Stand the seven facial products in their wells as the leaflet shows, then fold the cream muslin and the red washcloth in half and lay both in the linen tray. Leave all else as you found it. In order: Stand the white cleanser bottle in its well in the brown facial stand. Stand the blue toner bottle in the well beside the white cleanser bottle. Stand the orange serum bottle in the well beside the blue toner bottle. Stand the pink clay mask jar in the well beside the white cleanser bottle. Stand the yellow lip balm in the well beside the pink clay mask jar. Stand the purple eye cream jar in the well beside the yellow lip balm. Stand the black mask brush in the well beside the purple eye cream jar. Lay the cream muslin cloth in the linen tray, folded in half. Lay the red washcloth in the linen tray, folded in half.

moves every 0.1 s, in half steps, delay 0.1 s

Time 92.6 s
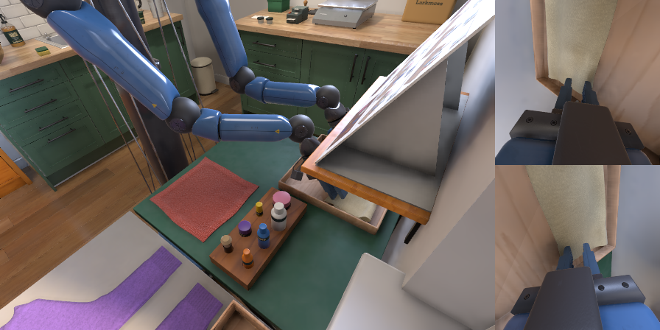C542 R556644371549579463563439452023e448588400 L583645411548579463437561548023e487599475

R473434518 L480436513
R462434523 L467436519
R452444526501500502500 L456446519501500502500
R440458522502500505500 L444460516503502503500
R427470519504502505500 L432472515504502505500
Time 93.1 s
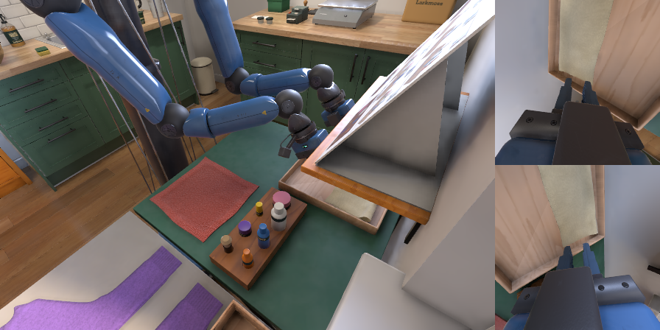C542 R546628377548580464564440452023e440593402 L575629415548580463436560548023e482601478

R412474519505502507500 L417476515505500507500
R401476518506500508500 L402476515506500508500
R396482511506500508500 L396480511506500508500
R393490501507500510500 L395488505509500509500
R393498495508500512500 L395496496509500511500
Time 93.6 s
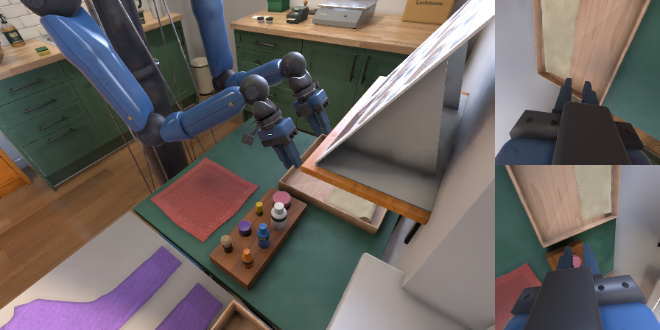C542 R520622381543584468567446449023e423600403 L549623418542585467433553551023e469603485

R394502488510502513500 L394502488510500513500
R394506483511502515500 L394506483510500513500
R396506483508500514500 L394506483510500513500
R394506483508500514500 L394506483509500516500
R392506484510500513500 L394506483509500516500
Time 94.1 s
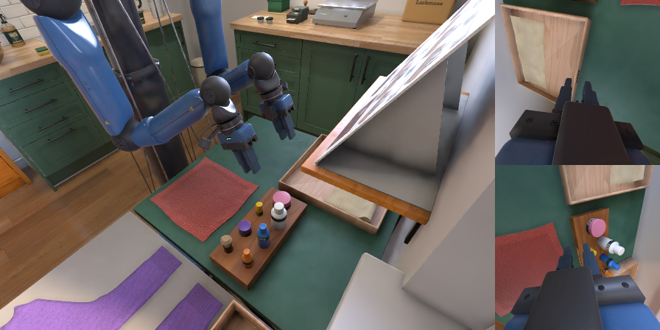C542 R491622378532591475573459445023e403603403 L520623415532591476427540555023e462604490

R393510482510500513500 L393508482510502513500
R397514480511502515507 L394514479511502515506
R398522477512502517500 L398524477512500517500
R401532474512502517514 L403532473512502517514
R405540472512502517500 L406540470513502518500
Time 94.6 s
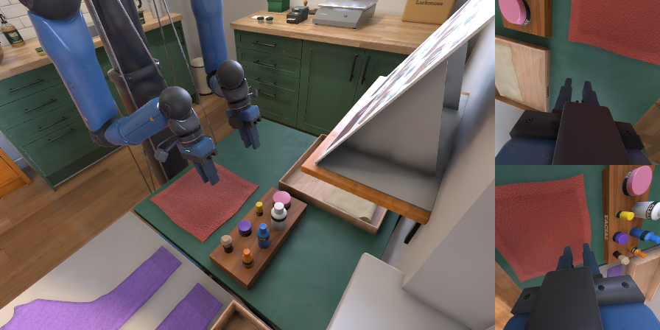C542 R462626372520597485577475441023e385603409 L491627410520597485423525559023e463604490

R409546473513502518520 L410546470513502518519
R423548475512502517500 L424548472512502517500
R441546480509502516500 L439548477511502515500
R459550486508502514500 L457550482508502514500
R472552491507500510500 L471554489508500512500
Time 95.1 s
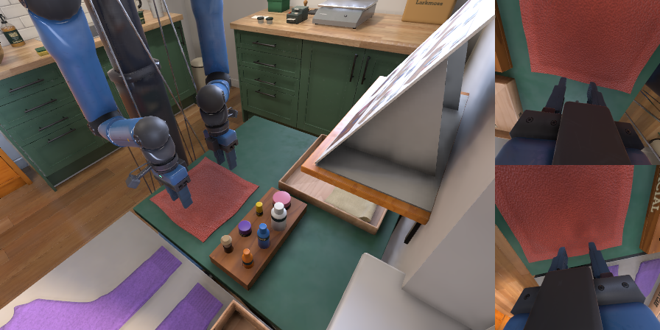C542 R441639366505600496578494438043e380601419 L471640403506600496422507562042e463603483

R485546496503500507500 L486548493506500508500
R495536498502500505503 L495536498502500505503
R500520500 L498518501502500504500
hold
L500500500
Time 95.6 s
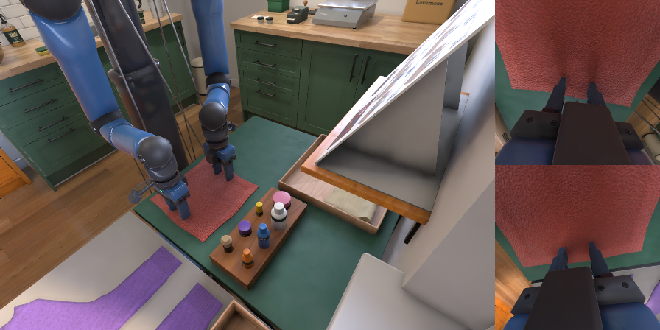C542 R438649365500600500578500438043e381601420 L468649402500600500422499562043e463603481

R500498500500500500503 L500500500500500500497
hold
hold
L500500500500500500496
L500500500500500500509
hold
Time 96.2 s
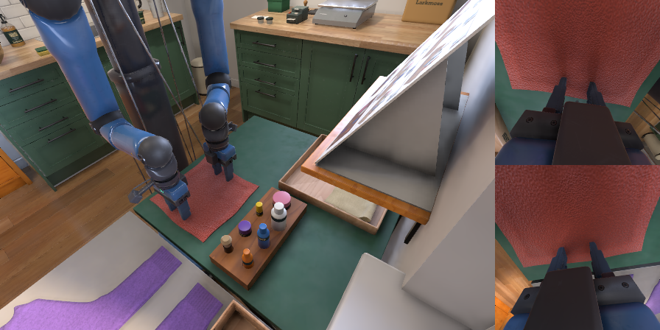C542 R438648365500600500578500438046e381601419 L468649402500600500422499562041e463603480

hold
R498502501 L501502502
R497506503500502500500 L499508503500502500500
R496508506 L497510503
R494508507501502502500 L496512506
R495506504501502502497 L496512506501502502500
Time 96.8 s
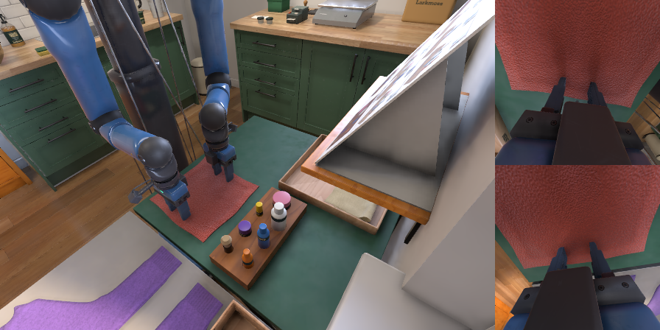C542 R438649365500600500578500437046e380601420 L468650402500600500422500563044e463603481

L496510506
R497504503502500499490 L497508508503502501493
R498506505
R500504504501500502490 L499508507503502501490
L501508508503502501490
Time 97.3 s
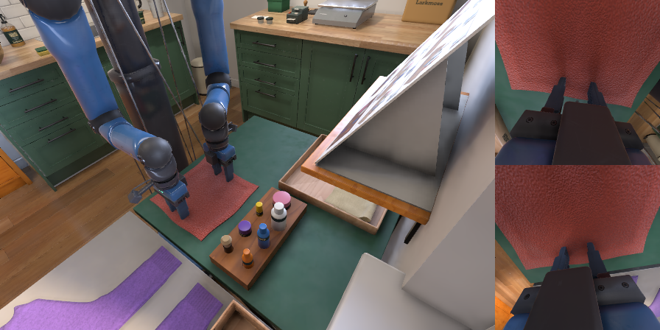C542 R437650366500600500577500437037e380600421 L468650402500600500423500563042e463603481

R503506503500500500490 L503508507503500501490
L503508507503500501490
R503506503502500499490 L502508505500500500490
R504506505 L505508506500500500490
R503506503501500502492 L505508507503500501490
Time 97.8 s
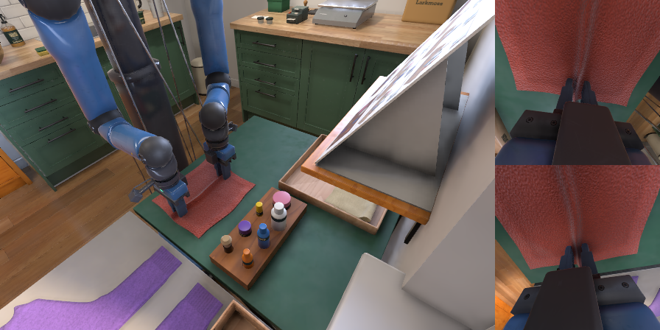C542 R438650367500600500577500437015e380600420 L468650403499600499423500564019e463603482

R504506505 L505508506503500501492
L505508507502500499495
R504506505502500499500 L505508507502500499495
L503508507
hold
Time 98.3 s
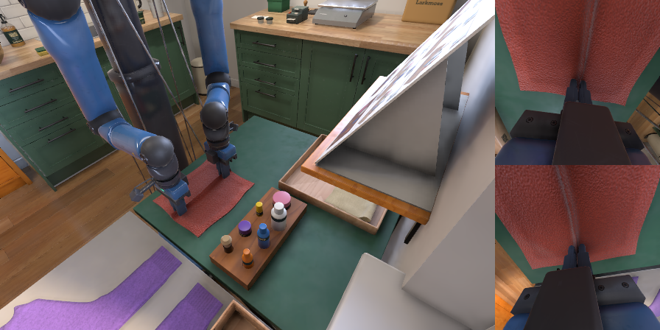C542 R438650367499600500577501436007e380600420 L468650403499600499423500564006e463603482

hold
R504504505 L503504507502498499490
R504498505 L503498507
R507486506498500495500 L506488508500500496500
R510472507493500490500 L510474509496500491500
R515456509492500486500 L515454509492498486500
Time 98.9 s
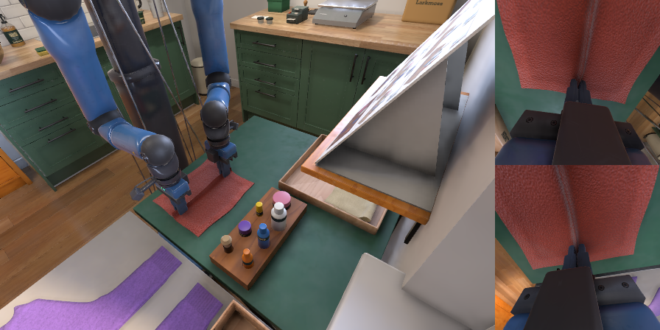C542 R439649368501600499577499436006e379600420 L469649404500600500423500563005e463603483

R522442510489500485500 L520440511489498485500
R532436512489498485500 L531438515488500483500
R541438514488498483500 L540440517488500483500
R553442516488500483500 L552440519488498483500
R561444519489500485500 L560444522488498483500
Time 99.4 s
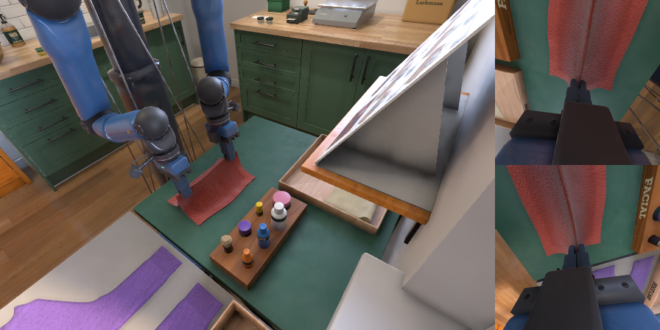C542 R446633371515598489576482438006e374599420 L476633408514598489424518562004e463604489

R567448523489498485500 L563450524489500485500
R569454526490498487500 L567454527491500484500
R572460529491500489500 L571460532492498486500
R574468533494500492500 L574470533493498490500
R575478537498498495500 L575480537495498493500
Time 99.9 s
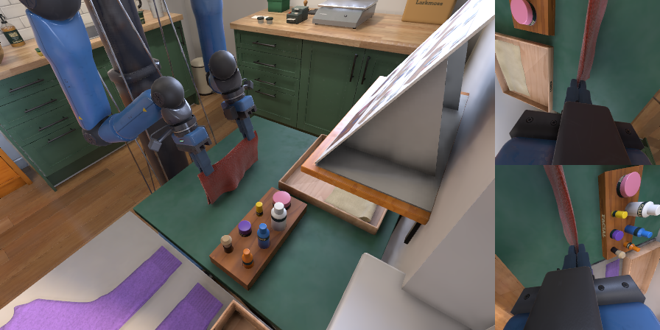C542 R465620377527594479573466441006e381602409 L494619415527594480426534559004e462603494

R578488538498498496500 L575486541
R577494540 L576492543498498496500
R576496543499498498500 L576496543
R576496543499498498500 L575496546
R576496543 L575496546
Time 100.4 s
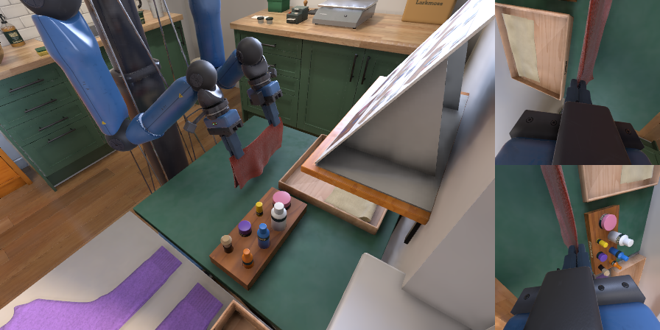C542 R486616388530593477573462443006e400603404 L515616426530593477427537557004e459603496

R575498541499498498500 L574498544499498498500
R572498538 L571498541
R558498531 L556496532501498497500
R538498521 L538496522
R517500510 L518498512
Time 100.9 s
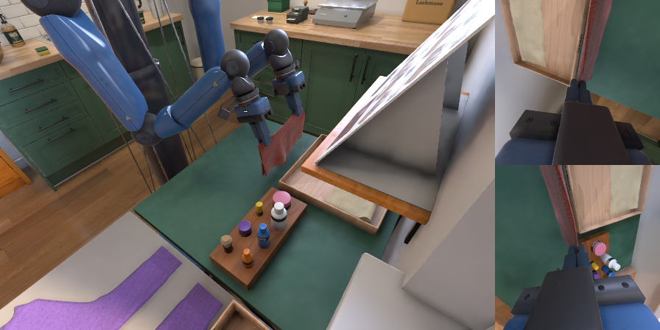C542 R506615399531592477573461444006e418601406 L534615437530593477426538556004e462604491

hold
L497500499499500498500
hold
hold
hold
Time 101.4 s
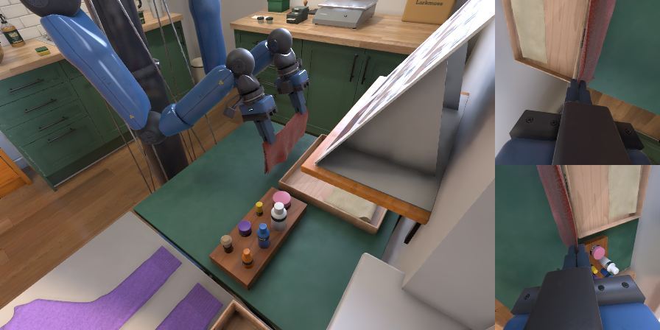C542 R508615401531592477573461444006e420600407 L536615439531592477427539556004e462604490

R515506494 L515504494
R529514487501500502500 L529512487
R542522481503500503500 L543520479501500502500
R554526478 L554526474502500504500
R559528476502500504500 L560528473
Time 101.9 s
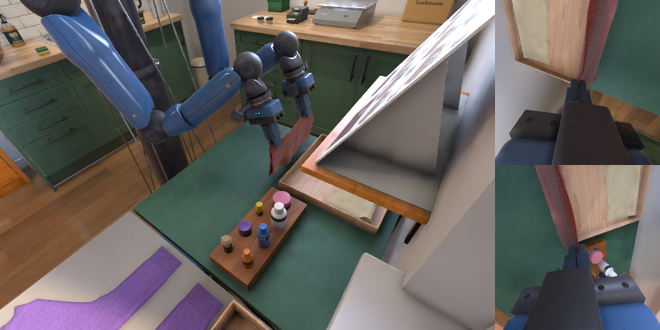C542 R514618398530593478574463443006e425599406 L542618436530593478426538556004e467603487

R559528474502500504500 L559528474501500502500
R556528473502500504500 L556528473502500504500
R552532475503500503500 L553530472502500504500
R550536474504500505500 L550534469503500503500
R548538470504500505500 L545538469504500505500
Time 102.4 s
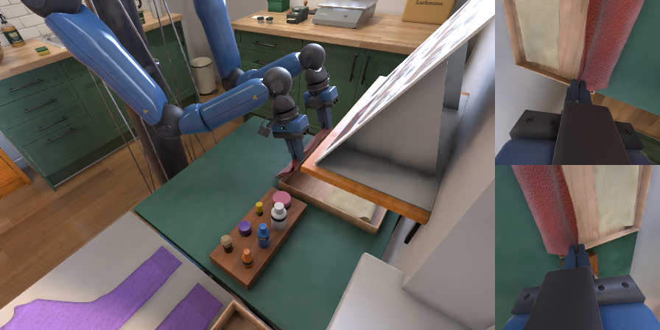C542 R530627391527594480575467442006e437594404 L558626428527594479425534557004e480601479

R545538469504498505500 L543538468505500507500
R541540469505498507500 L543538468505500507500
R537536470504500505500 L540536471504500505500
R536530473503500503500 L534530474502498504500
R530524478503500503500 L528522479502498504500
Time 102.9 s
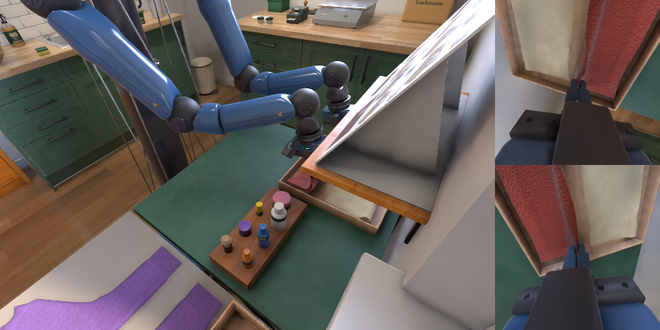C542 R542638383521597485577474441006e450586399 L571637420521596484423527559004e492597471

R521516484501500502517 L521516484501500502518
R511508491500500500500 L511508491
L504502498500500500500
hold
L498498501
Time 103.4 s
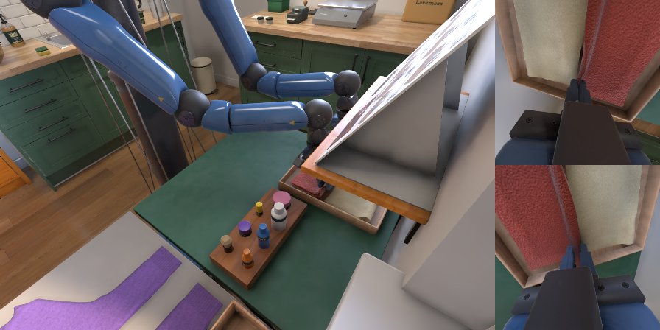C542 R547642379519597486577476441021e456581397 L576641416520597485423525559009e497594468

hold
hold
hold
hold
R495484504 L495484504
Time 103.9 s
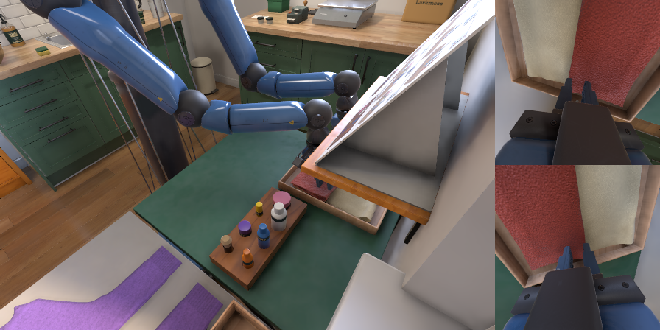C542 R547642379520597486577476441023e456581397 L576641416520597485423525558022e497594468

R490466507500500500505 L490466507500500500506
R482450513 L482450514
R470440522500500500518 L470440522500500500518
R459438531 L459438531
R447442539497500499519 L449442538499500498534
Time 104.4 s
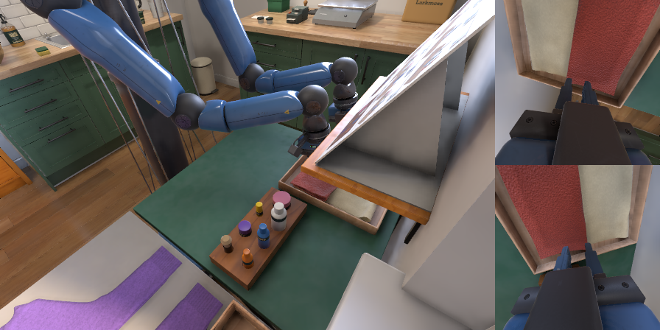C542 R543632382520597486577476441037e452585398 L572631419520597485423525558022e495595469

R436452544495500493500 L436452544496500495500
R429462547493500490519 L427462548494500492540
R422470550491500491500 L422470550492500488537
R418474552491500489519 L418474552490500487538
R422476552490500487500 L422476550490500487500
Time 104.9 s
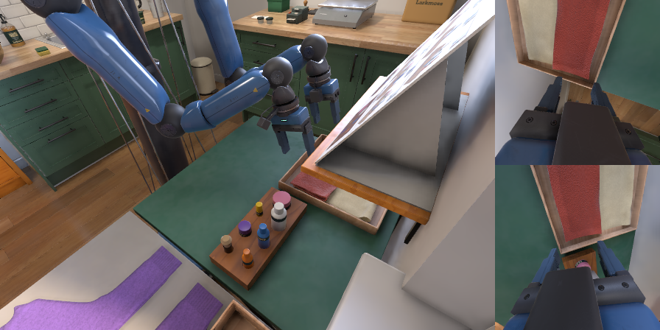C542 R525619394526595481575468443074e436595405 L554619431526594481425533557065e479602480

R429478547491500489507 L430478544491500489515
R447486534494502492500 L447484534494502492500
R468492521496502495500 L466490522496502495500
R487496510 L485498511
R496500502 L499500503
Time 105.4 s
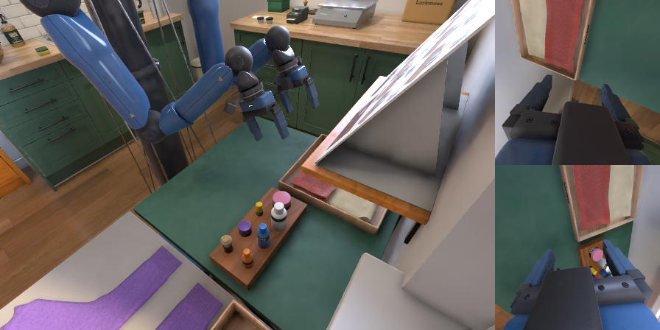C542 R509614405535590474571456445094e420601408 L537613442535590473429544555094e459603492

hold
hold
hold
hold
hold
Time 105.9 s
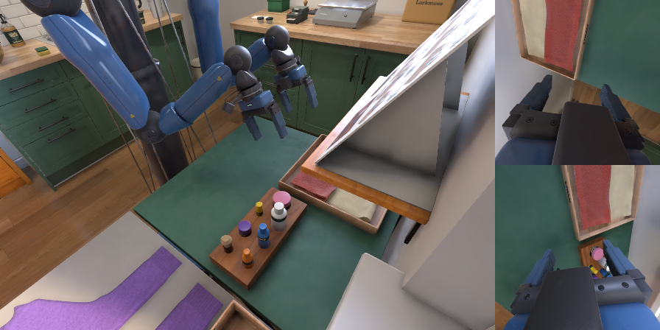C542 R508614405535590474571456445094e419601408 L537613442535590473429544554094e458603492

hold
hold
hold
hold
hold
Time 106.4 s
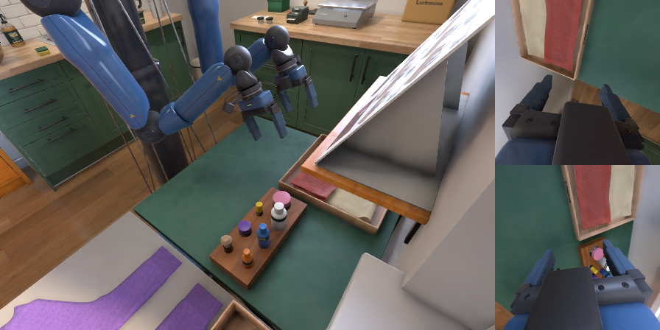C542 R508614405535590474571456445094e419601408 L537613442535590473429544554094e458603492

hold
hold
hold
hold
hold
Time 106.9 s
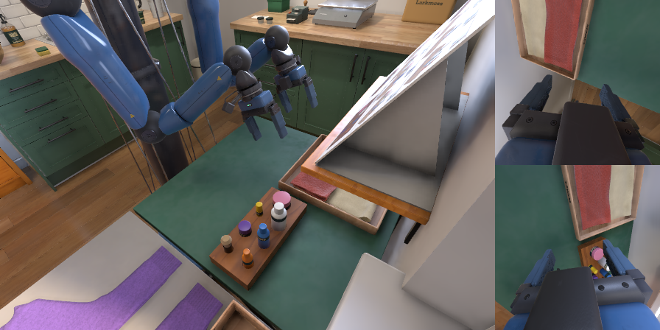C542 R508614405535590474571456445094e419601408 L537613442535590473429544554094e458603492

done
